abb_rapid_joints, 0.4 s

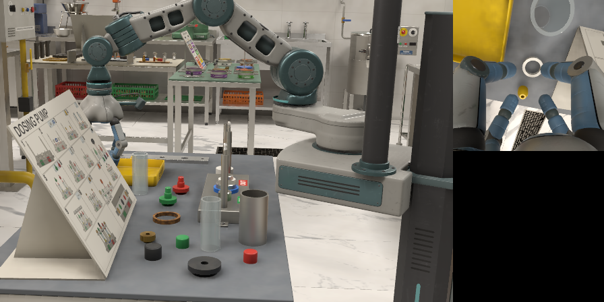R joints 17 -57 47 72 -1 61 -48, 585 266 86, -1 0 -100, 2 100 0, 53, tips 0 -36 158, 36 0 158, 0 36 157, -36 0 157. Torso joints 594. Base. Camera -407 1343 463, 49 -84 -24, -86 -51 3
MoveAbsJ [16.6,-56.9,47.1,72.4,-0.6,61.1,-47.8], vmax, fine, tool0;
g_MoveTo 53.2;
Set_thumb [0.0,-36.3,157.7];
Set_index [36.2,0.0,157.6];
Set_middle [0.0,35.8,157.4];
Set_ring [-35.7,0.0,157.5];
Set_torso [593.7];
Set_base [0.0,0.0,0.0];

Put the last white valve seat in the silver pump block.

MoveAbsJ [16.0,-57.9,48.0,73.2,-0.4,58.9,-46.4], vmax, fine, tool0;
g_MoveTo 53.4;
Set_thumb [0.0,-36.2,158.0];
Set_index [36.1,0.0,157.7];
Set_middle [0.0,36.4,157.8];
Set_ring [-36.5,0.0,157.9];
Set_base [0.1,0.0,0.0];
